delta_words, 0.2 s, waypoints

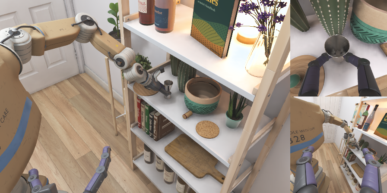R -150 426 287, -23 17 96, 96 -15 25, 126, tips 0 -74 146, 0 74 147. L 100 786 938, 65 69 30, 42 0 -91, 13, tips 0 14 145, 0 -16 146. Camera 826, -1 66 75, 100 1 0

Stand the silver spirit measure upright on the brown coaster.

R right 0 tipaway 0 L left 1 up 2 close 12t500486494i500521491
